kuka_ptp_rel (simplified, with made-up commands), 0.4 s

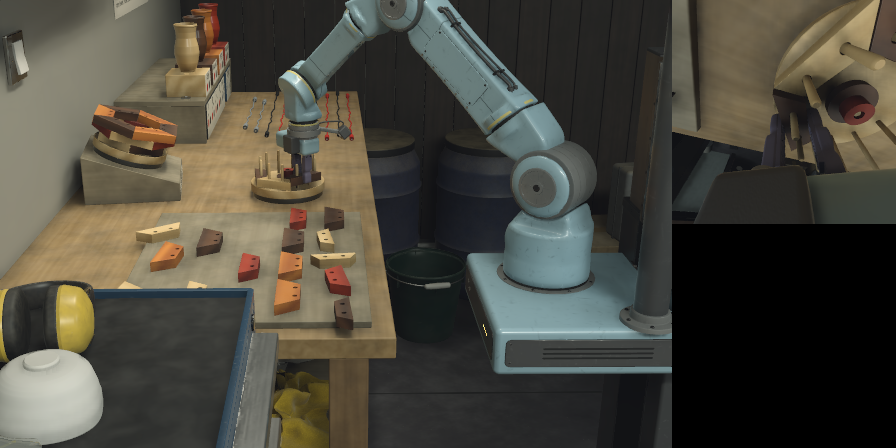R joints 39 42 -3 90 -14 56 -93, 490 -369 56, -1 -1 -100, 60 -80 0, 23. Torso joints 498. Camera 429 1436 603, 0 -94 -34, -100 0 0

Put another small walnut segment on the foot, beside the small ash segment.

PTP_REL {A1 0.04, A2 0.75, A3 0.07, A4 0.27, A5 0.35, A6 -1.21, A7 0.39}
GRIP(0.0)
